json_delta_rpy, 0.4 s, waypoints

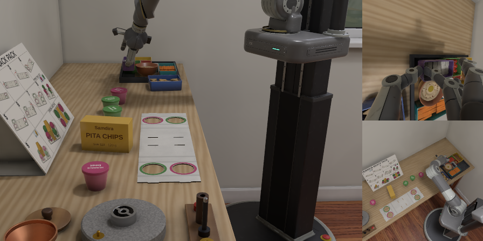R 384 -576 99, 3 -49 -87, -48 -77 42, 0, tips 0 -11 175, 30 95 176, 0 10 177, -30 95 176. Base. Camera 1252 1099 521, -53 -77 -35, -83 56 2

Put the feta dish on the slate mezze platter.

{"arm": {"position": {"x": -3.0, "y": -2.7, "z": -23.7}, "rotation": {"roll": -0.3, "pitch": 0.0, "yaw": 0.0}, "thumb": {"thumb_x": 0.0, "thumb_y": 22.5, "thumb_z": -11.9}, "index": {"index_x": 0.0, "index_y": -0.4, "index_z": 0.2}, "middle": {"middle_x": 0.0, "middle_y": -35.1, "middle_z": -21.3}, "ring": {"ring_x": 0.0, "ring_y": -0.2, "ring_z": 0.1}}}
